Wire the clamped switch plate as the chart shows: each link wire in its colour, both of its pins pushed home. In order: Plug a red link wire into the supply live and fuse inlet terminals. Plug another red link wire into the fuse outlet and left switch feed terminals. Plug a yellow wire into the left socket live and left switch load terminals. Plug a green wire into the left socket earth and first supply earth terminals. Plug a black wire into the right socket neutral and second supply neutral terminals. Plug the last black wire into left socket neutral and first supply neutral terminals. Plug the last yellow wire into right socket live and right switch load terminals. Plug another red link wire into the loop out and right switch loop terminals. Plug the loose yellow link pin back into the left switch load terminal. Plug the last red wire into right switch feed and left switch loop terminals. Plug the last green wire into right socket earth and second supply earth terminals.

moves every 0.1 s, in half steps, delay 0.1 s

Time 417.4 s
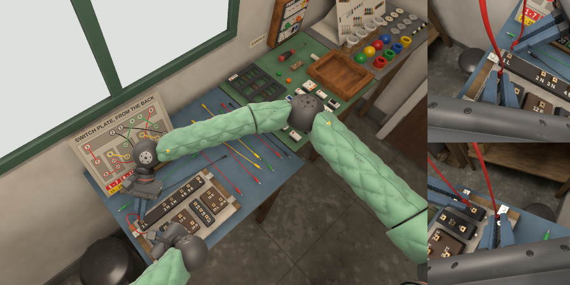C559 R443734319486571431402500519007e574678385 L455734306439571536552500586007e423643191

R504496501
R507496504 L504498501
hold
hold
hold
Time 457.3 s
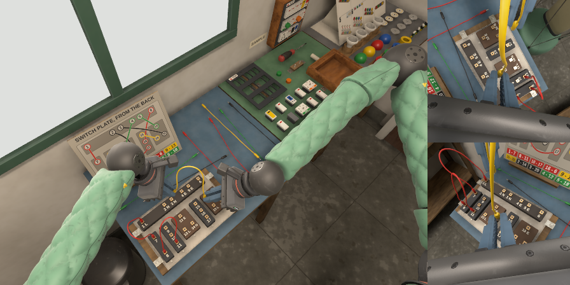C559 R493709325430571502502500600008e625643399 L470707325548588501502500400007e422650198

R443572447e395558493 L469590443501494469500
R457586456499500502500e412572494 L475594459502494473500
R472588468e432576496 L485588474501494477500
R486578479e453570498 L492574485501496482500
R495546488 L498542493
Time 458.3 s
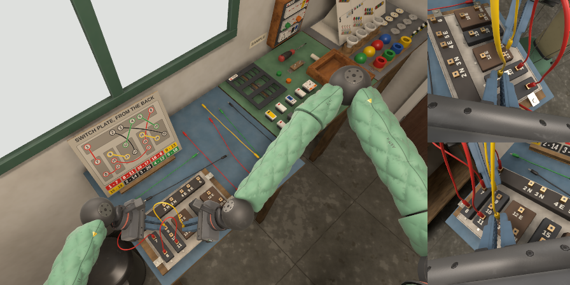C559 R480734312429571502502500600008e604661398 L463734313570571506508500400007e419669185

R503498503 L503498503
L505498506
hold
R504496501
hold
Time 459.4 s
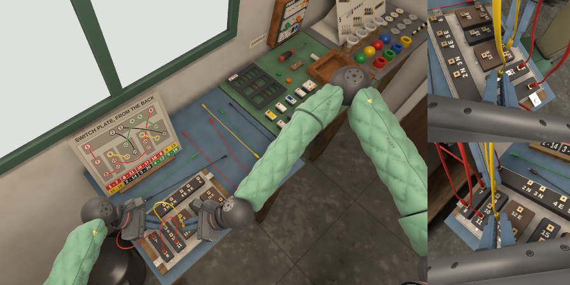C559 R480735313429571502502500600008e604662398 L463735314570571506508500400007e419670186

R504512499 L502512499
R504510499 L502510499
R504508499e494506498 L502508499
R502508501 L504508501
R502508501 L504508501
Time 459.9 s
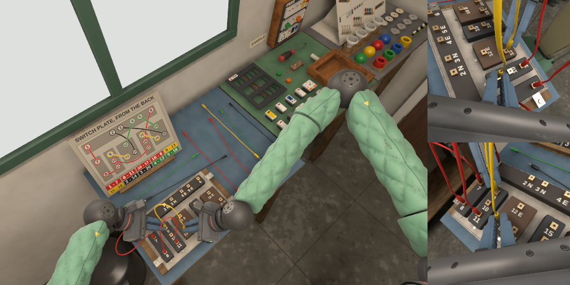C559 R480738313429571502502500600008e604664398 L463738314570571506508500400007e419672187

hold
hold
R502500499
hold
hold
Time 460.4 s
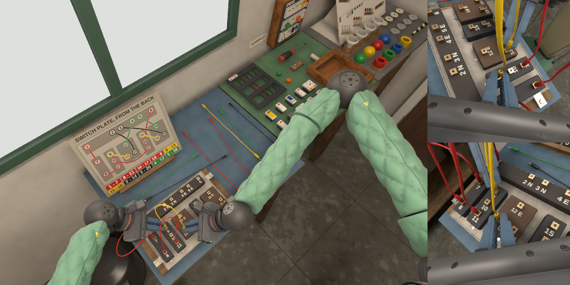C559 R480739313429570502502500600008e604665398 L463739314571571506508500400007e419672187

R502502499 L504504499
R501504498 L504506499
hold
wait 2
R502506499 L504510499
R502510499 L504514499
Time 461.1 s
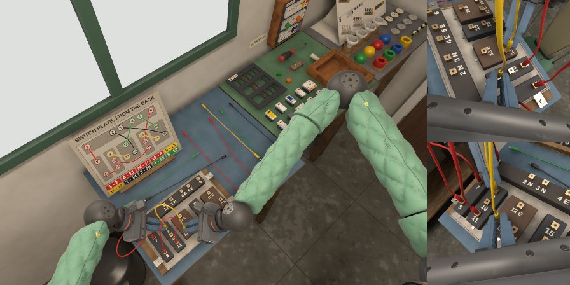C559 R480740313429570502502500600008e603666398 L463739314571570506508501400007e419673187

R502514499 L504516499
R501516498 L504520499
R501516498 L504520499
R501514498 L504516499
R500516500 L506518500
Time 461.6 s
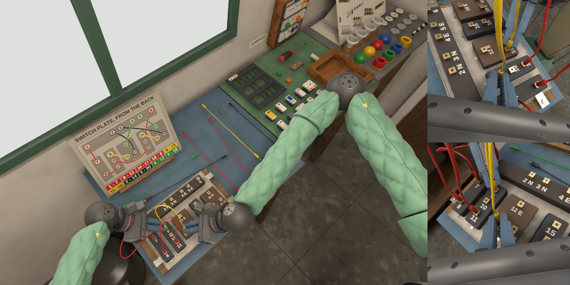C559 R480741313428569502502500600008e604668398 L463741314571570506508501400007e419674187

R500518500 L506520500
Re492508498 Le500502515
R502518499 L504520499
R502516499 L502516499
R504514499 L502514499
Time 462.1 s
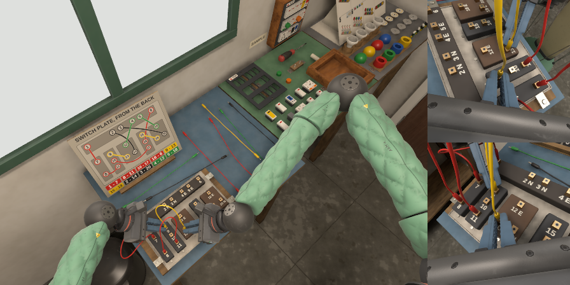C559 R480741313427569502502500600008e604669399 L463741314572569506508501400007e419673188

R502508499 L502508499
R502502499e489486495 L502502499
R502500499 L502500499
hold
hold
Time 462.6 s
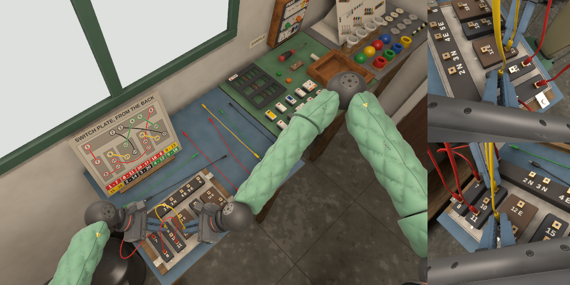C559 R480741313429570502502500600008e603667398 L463741314571570506508500400007e419673187

R504496499500500500500 L504496499500500500500
hold
hold
hold
R504496499499500502510 L504496499500500500510
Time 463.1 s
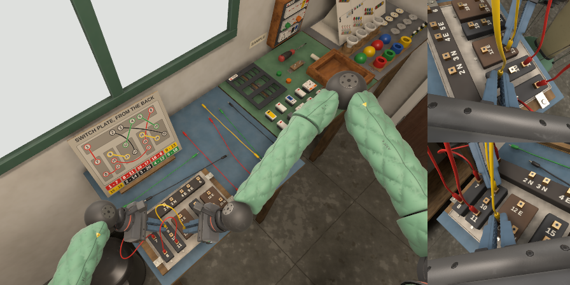C559 R480741313429570502502500600008e604666398 L463741314571570506508500400007e419673187

hold
hold
hold
R504496499501500498500 L498494499
R511488499 L490488499499500502500
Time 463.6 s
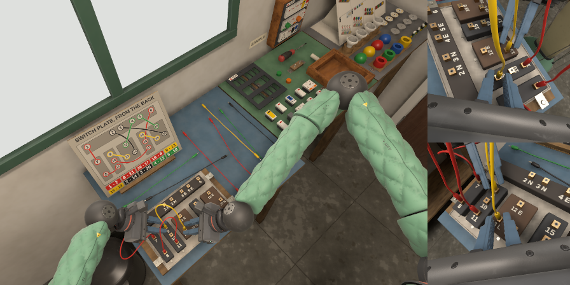C559 R481741313429570501502500600018e604666398 L463740314571570506508500400017e419673187

R521474498 L480474498
R538456499e528470504 L468456496
R549440498e538456505 L456440495
R557430497e548450506 L450430493
R558424501501498496500e553442504 L453420496499496502500
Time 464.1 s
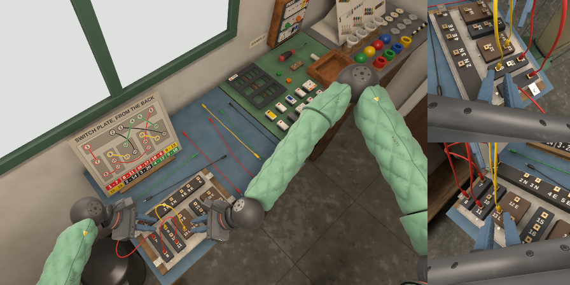C559 R490729312429570502502500600018e612657400 L454729313571571506508500400017e419669184

R553426512501494490500e557428499 L474410503498488506500
R544436526500488481500e561416493 L503406511498480512500
R538442545499484475500e564412488 L527402521497472518500
R534450561501480469500 L549408530495464522500
R529458576504478466500 L567424535493460523500e510434516
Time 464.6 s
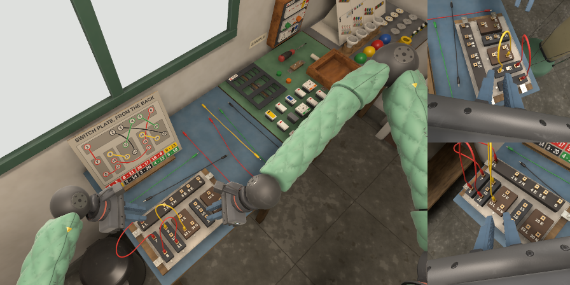C559 R501714321442581495491500600018e629636398 L455706316560578517528500404017e421656180

R526466592505474462500 L581440542491456522500e513426531
R523474603508470461500 L593458545489452524500e516420549
R520484611510466459500 L600476547487450523500e523412570
R519490617512464460500 L606490549485450523500e531404591
R518498625514460460500 L612506551481450519500e541400613
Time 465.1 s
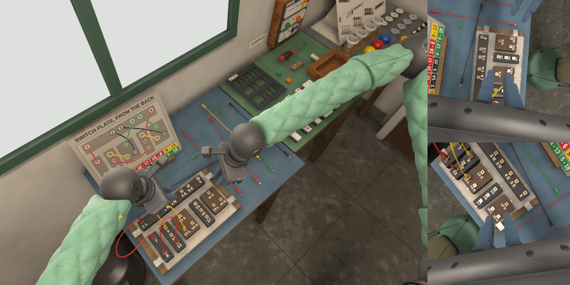C559 R506708348475596491465500594018e636630396 L478697328532591527565500424017e426633192

R517504629517458465500 L612518551480450519500e553402633
R514506632520454469500 L611528553478448516500e565406650
R513512629520452475500 L609536552476448516500e575418659
R511516627519448479500 L603544553477448514500e569460665
R509522626519446485500 L601550554476448511500e568492667
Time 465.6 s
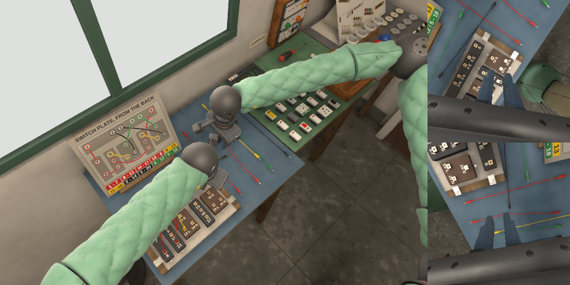C559 R509710381502600501431501572018e632632397 L505706342508598517591500459017e443610228

R506526625516444488500 L598554555474446509500e578502668
R506532625513442491500 L600560556471446506500e591504666
R505532621509442497500 L596562556472444502500e592518658
R505532612506442500500 L594564556473446500500e586538643
R503534607502442501500 L593566558473446498500e581558638
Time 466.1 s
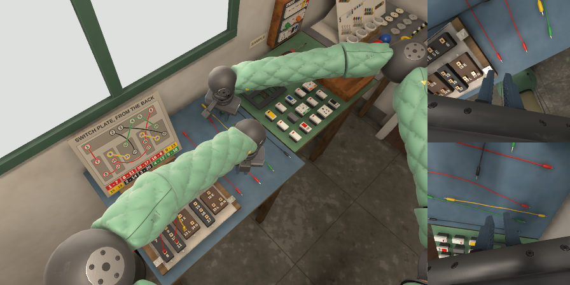C559 R510718413504599511404500530018e633639399 L530722357501600493600500506017e465611267

R503534599499442502500 L589566557475446494500e575572625
R501532592496442501500 L587566558475446492500
R502530582496444501500 L582564554478450491500
R501526571494448500500 L575558548480456490500
R502520555494456498500 L559544539485464489500
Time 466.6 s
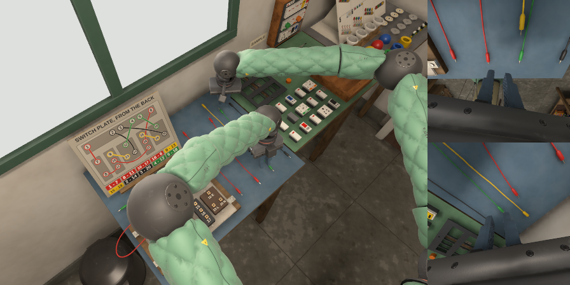C559 R511727436499600507402500481018e634650402 L552739372514596474587500549017e482628292

R501512536496468499500 L542530527490472493500
R501504517498482499500 L523514513
R501498504
hold
L499496498501500498500
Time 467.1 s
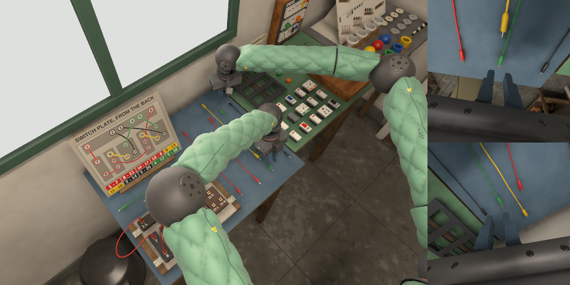C559 R512729442498600504406500466018e633653402 L558744376521594472580500560017e485633296

L501498498
hold
hold
R500496494 L499496496
R499494491 L498496493
